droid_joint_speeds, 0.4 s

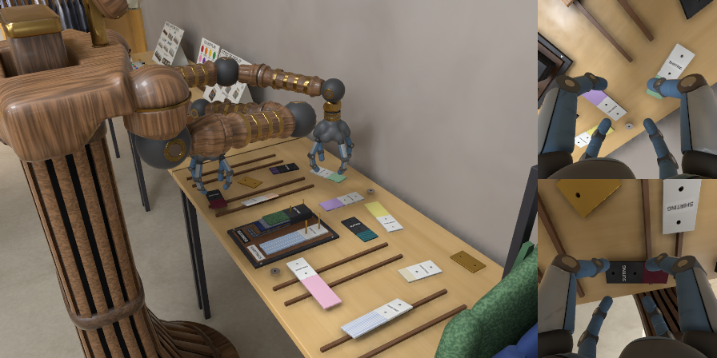R joints -7 81 -100 109 81 -88 -97, 367 209 63, -1 -10 -100, -83 -55 6, 92, tips 0 -56 179, 56 0 179, 0 56 179, -56 0 179. L joints 18 84 -92 78 84 -86 -33, 763 9 114, 0 0 -100, 4 100 0, 100, tips 0 60 178, 60 0 179, 0 -60 179, -60 0 179. Torso joints 343. Base. Camera -183 -1224 928, 42 76 -49, 86 -50 -4

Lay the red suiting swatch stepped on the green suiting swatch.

[0.00, -0.06, -0.05, -0.03, -0.08, 0.04, 0.00, 0.53, 0.000, 0.000, 0.000, 0.000, 0.000, 0.000, 0.000, 0.000, 0.000, 0.000, 0.000, 0.000, 0.00, 0.00, 0.00, 0.00, 0.00, 0.00, 0.00, 0.49, 0.000, 0.000, 0.000, 0.000, 0.000, 0.000, 0.000, 0.000, 0.000, 0.000, 0.000, 0.000, 0.000, 0.000, 0.000, 0.000]
